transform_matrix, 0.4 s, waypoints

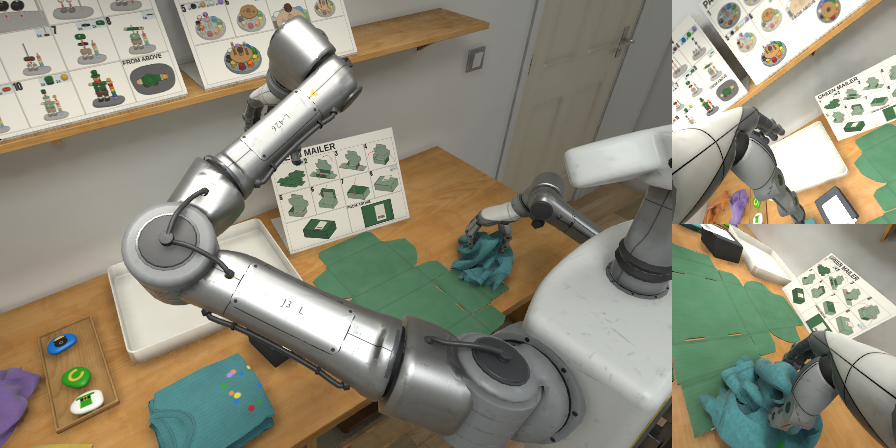R 484 -396 905, 0 0 -100, 87 50 0, 58, tips 12 12 134, 25 88 136, 6 83 135, -11 83 131. L 642 138 1348, 0 0 -100, -100 0 0, 104, tips 9 10 133, 25 -112 135, 6 -113 135, -11 -113 131. Base. Camera -43 538 1780, 62 -48 -62, -62 -79 -2
right matrix: -0.495 0.869 -0.002 0.484 0.869 0.495 0.002 -0.396 0.003 -0.001 -1.000 0.905; gripper: 0.058; thumb: 0.012 0.012 0.134; index: 0.025 0.088 0.136; middle: 0.006 0.083 0.135; ring: -0.011 0.083 0.131
left matrix: 0.000 -1.000 -0.002 0.642 -1.000 0.000 0.002 0.138 -0.002 0.002 -1.000 1.348; gripper: 0.104; thumb: 0.009 0.010 0.133; index: 0.025 -0.112 0.135; middle: 0.006 -0.113 0.135; ring: -0.011 -0.113 0.131
base: 0.000 0.000 0.000

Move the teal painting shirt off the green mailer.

right matrix: -0.495 0.869 -0.002 0.483 0.869 0.495 0.002 -0.396 0.003 -0.001 -1.000 0.905; gripper: 0.043; thumb: 0.014 0.019 0.134; index: 0.025 0.080 0.136; middle: 0.006 0.075 0.135; ring: -0.011 0.075 0.131
left matrix: 0.000 -1.000 -0.001 0.642 -1.000 0.000 0.001 0.138 -0.001 0.001 -1.000 1.348
